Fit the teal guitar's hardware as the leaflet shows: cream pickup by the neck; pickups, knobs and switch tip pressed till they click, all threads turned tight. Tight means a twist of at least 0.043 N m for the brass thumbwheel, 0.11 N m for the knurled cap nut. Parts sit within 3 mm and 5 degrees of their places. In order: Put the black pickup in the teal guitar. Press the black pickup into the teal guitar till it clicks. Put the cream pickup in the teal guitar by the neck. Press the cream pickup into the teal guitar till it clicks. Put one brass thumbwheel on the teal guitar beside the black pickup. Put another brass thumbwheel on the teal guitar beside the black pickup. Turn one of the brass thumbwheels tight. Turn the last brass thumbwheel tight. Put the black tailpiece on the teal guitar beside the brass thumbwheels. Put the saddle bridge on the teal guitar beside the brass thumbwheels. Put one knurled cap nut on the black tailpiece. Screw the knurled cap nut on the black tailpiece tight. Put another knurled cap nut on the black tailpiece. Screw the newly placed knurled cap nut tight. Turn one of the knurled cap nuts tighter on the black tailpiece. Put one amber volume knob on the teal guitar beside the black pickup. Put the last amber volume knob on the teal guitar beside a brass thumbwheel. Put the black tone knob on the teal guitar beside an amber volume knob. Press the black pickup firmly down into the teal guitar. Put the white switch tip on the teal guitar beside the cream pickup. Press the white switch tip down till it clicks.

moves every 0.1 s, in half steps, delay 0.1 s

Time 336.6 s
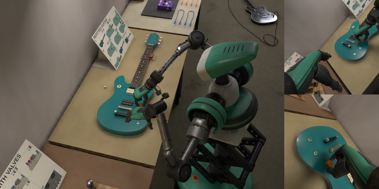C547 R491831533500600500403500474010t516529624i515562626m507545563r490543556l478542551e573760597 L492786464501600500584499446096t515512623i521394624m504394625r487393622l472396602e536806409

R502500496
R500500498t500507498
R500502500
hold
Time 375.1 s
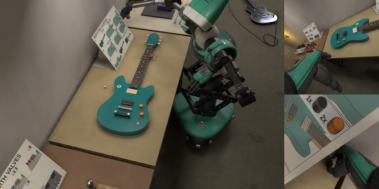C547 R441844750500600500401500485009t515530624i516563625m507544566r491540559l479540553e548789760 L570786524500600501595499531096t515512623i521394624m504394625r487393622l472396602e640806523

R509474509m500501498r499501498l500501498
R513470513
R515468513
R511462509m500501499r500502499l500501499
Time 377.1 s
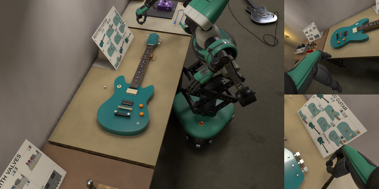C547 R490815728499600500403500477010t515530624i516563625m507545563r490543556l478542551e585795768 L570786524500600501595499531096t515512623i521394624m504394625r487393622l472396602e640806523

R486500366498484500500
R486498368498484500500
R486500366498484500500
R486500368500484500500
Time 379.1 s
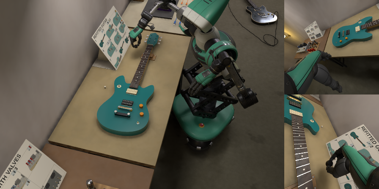C547 R481815655500600500413500450010t516530624i516563625m507545563r490543556l478542551e535781744 L573785517500600500594500533096t515512623i521394624m504394625r487393622l472396602e642806516

B528557538
B528558538
B527555536
B523549532
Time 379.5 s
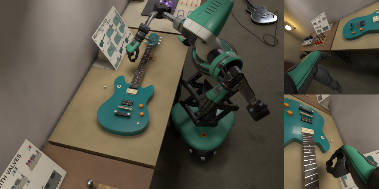C547 R478815616500600500419500441010t516530624i516563625m507545563r490543556l478542551e522781711 L583786487500600501590499543096t515512623i521394624m504394625r487393622l472396602e653806495

B519538526
B513525517
B506512508
hold
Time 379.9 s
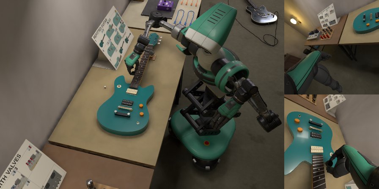C547 R479815586500600501424500435010t516530624i516563625m507545563r490543556l478542551e515781684 L593786465500600501587499550096t515512623i521394624m504394625r487393622l472396602e662806480

hold
hold
hold
hold
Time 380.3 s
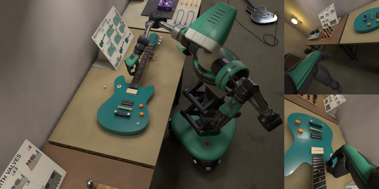C547 R479815587500600500424500435010t516530624i516563625m507545563r490543556l478542551e515781684 L594786467500600500587500550096t515512623i521394624m504394625r487393622l472396602e662806480

hold
hold
hold
hold
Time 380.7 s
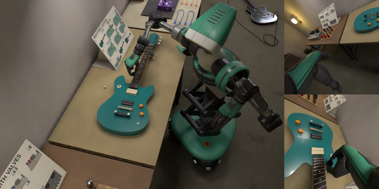C547 R479815587500600500424500435010t516530624i516563625m507545563r490543556l478542551e515781684 L593786466500600501587500550096t515512623i521394624m504394625r487393622l472396602e662806480

hold
R502500478500498500500t500508498
R504500454500494500500
R509500422500490500500
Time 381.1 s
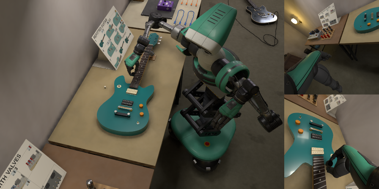C547 R479815585500600500424500435010t516530624i516563625m507545563r490543556l478542551e515781684 L593786466500600501587500550096t515512623i521394624m504394625r487393622l472396602e662806480

R511500401500488500500
R512500385500488500500e450476405
R513500379500486502500
R513498377500486502500
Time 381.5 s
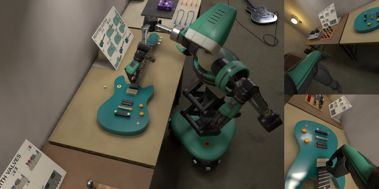C547 R481815564500600501430501429010t515530624i516563625m507545563r490543556l478542551e503776663 L593786466500600500587499550096t515512623i521394624m504394625r487393622l472396602e662806480

R513500377498486502500
R513500377498486500500e482488390
R513500377498484500500
R513498377498484502500
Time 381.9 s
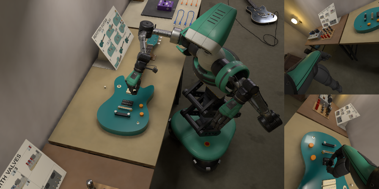C547 R483815539501600501438501422010t515530624i516563625m507545563r490543556l478542551e499774640 L593786466500600500587500550096t515512623i521394624m504394625r487393622l472396602e662806480

R513502377498486502500
R511500376498486502500e514502385
R511504380498486502500e524500390
R509522402498488502500
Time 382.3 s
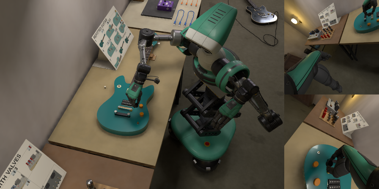C547 R485816514500600501446501416010t515530624i516563625m507545563r490543556l478542551e501775617 L593786466500600500587499550096t515512623i521394624m504394625r487393622l472396602e662807480

R508536428498492502500
R503544464
R499536488498498502500
R498524500
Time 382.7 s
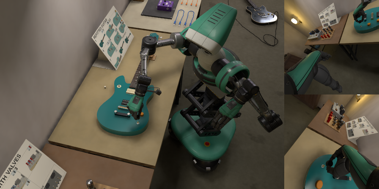C547 R487822502500600501450501413010t515530624i516563625m507545563r490543556l478542551e504779608 L594786466500600501587500550096t515512623i521394624m504394625r487393622l472396602e662806480

R498512502
hold
hold
hold
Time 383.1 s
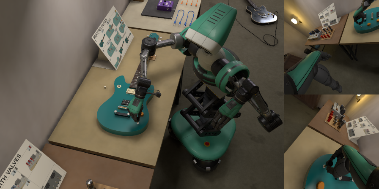C547 R486825502500600500451500413010t515530624i516563625m507545563r490543556l478542551e503780608 L593786466500600501587500550096t515512623i521394624m504394625r487393622l472396602e662806480

hold
R500504502
R502508504
R502516504
R502518504
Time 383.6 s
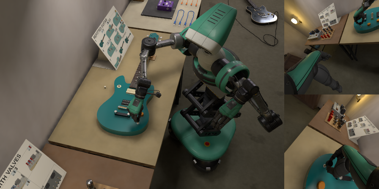C547 R487826502500600500451500413010t515530624i516563625m507545563r490543556l478542551e503780608 L593786466500600501587499550096t515512623i521394624m504394625r487393622l472396602e662806480

R500516502
R500508500
R500504500
hold
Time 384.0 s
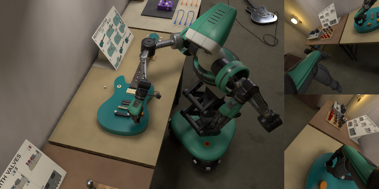C547 R486829502500600500451500413010t515530624i516563625m507545563r490543556l478542551e503781609 L593786466500600501587499550096t515512623i521394624m504394625r487393622l472396602e662806480

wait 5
R500502500
hold
R502504500
R502504500
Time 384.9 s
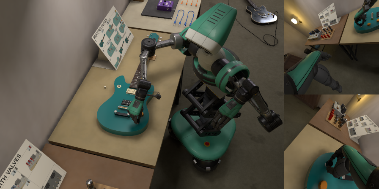C547 R486830502500600500451500413010t515530624i516563625m507545563r490543556l478542551e503782609 L593786466500600501587499550096t515512623i521394624m504394625r487393622l472396602e662806480

R502504500
R502502500
hold
hold
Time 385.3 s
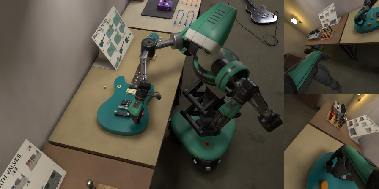C547 R487830502500600500451500413010t515530624i516563625m507545563r490543556l478542551e503782609 L593786466500600501587499550096t515512623i521394624m504394625r487393622l472396602e662806480

R498500498
hold
R498500500
R498500502
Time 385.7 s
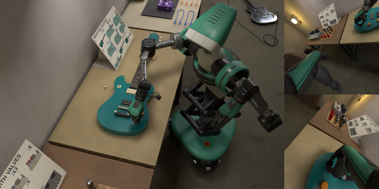C547 R487830502500600500451500413010t515530624i516563625m507545563r490543556l478542551e503782608 L593786466500600501587499550096t515512623i521394624m504394625r487393622l472396602e662806480

R498500504
R500500504
R502502502
hold
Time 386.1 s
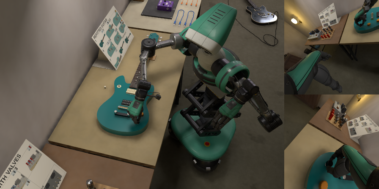C547 R486831503500600500451500413010t515530624i516563625m507545563r490543556l478542551e503782609 L593786466500600501587499550096t515512623i521394624m504394625r487393622l472396602e662806480

R504500500
hold
R500500500
hold
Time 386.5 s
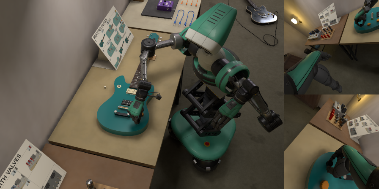C547 R487831503500600500451500413010t515530624i516563625m507545563r490543556l478542551e503782609 L593786466500600501587499550096t515512623i521394624m504394625r487393622l472396602e662806480

hold
R500500500
hold
hold
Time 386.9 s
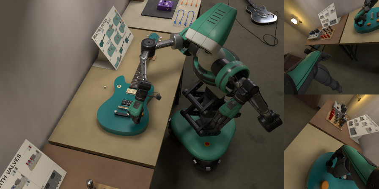C547 R487831503500600500451500413010t515530624i516563625m507545563r490543556l478542551e503783609 L593786466500600501587499550096t515512623i521394624m504394625r487393622l472396602e662806480

hold
R500502500
R500504500
R500506500
R500504500
R500504500
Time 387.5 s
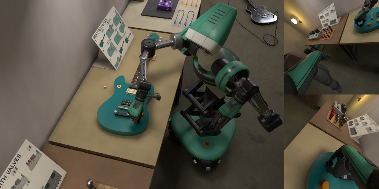C547 R487832503500600500451500413010t515530624i516563625m507545563r490543556l478542551e503783609 L593786466500600501587499550096t515512623i521394624m504394625r487393622l472396602e662806480

R500504500
hold
hold
R502500500
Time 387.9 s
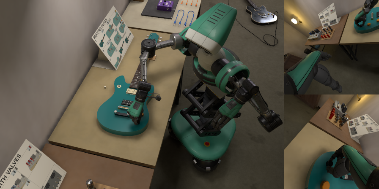C547 R487833503500600500451500413010t515530624i516563625m507545563r490543556l478542551e503783609 L593786466500600501587499550096t515512623i521394624m504394625r487393622l472396602e662806480

hold
hold
hold
Rt501511497i502489496l500500501
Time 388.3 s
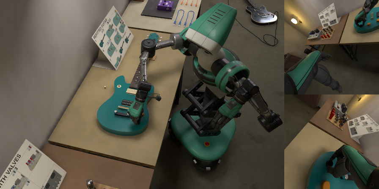C547 R487833503500600500451500413010t515530624i516563625m507545563r490543556l478542551e503784609 L593786466500600501587499550096t515512623i521394624m504394625r487393622l472396602e662806480

Rt502520493i503480492m500499501r500500501
R500502500t503529488i505471487
R500504500t503529488
R500506500r500500499
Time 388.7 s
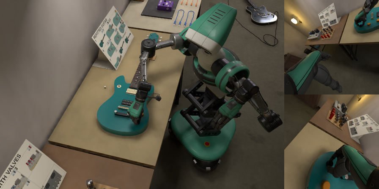C547 R487833502500600500451500413007t515531624i516562625m507544564r490543557l478542551e503784609 L593786466500600501587499550096t515512623i521394624m504394625r487393622l472396602e662806480

R500506500m500501499
R500510500e500496500
R500512500
R500514500
